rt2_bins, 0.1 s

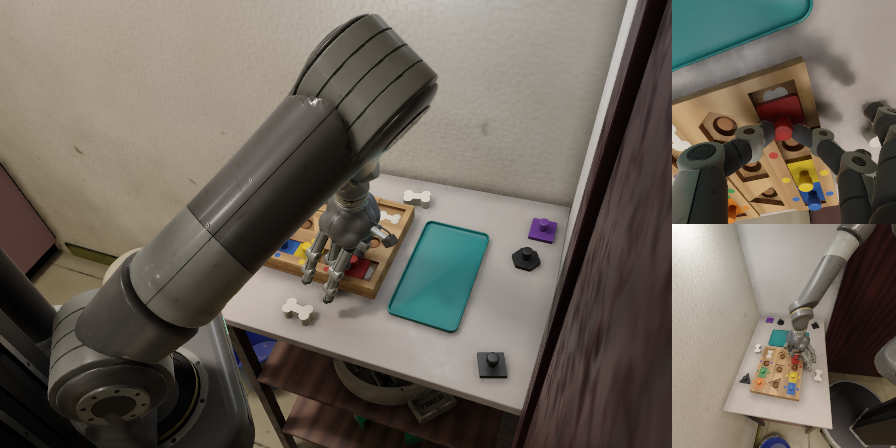R 421 293 67, -5 12 -99, -92 -39 0, 15, tips 0 -21 175, 30 95 176, 0 18 177, -30 95 176. Base. Camera 234 -392 914, 16 67 -72, 93 -36 -12

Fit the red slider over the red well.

0 125 131 127 129 129 128 253 128 128 128 128 128 128 128 128 128 128 128 128 128 128 128
